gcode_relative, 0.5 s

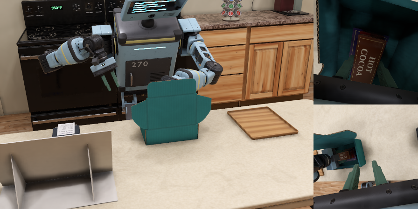R 520 -236 998, 26 33 -91, 0 -94 -34, 31. L 557 18 789, 0 1 -100, 100 0 0, 54. Base. Camera 2013 -328 1559, -90 17 -40, 20 98 -3

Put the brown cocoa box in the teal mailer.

T1 G91 G1 X0.0 Y0.0 Z0.0 A0.0 B0.0 C0.0 S0.0
T2 G91 G1 X0.4 Y-0.9 Z-0.1 A0.0 B0.0 C0.0 S67.9
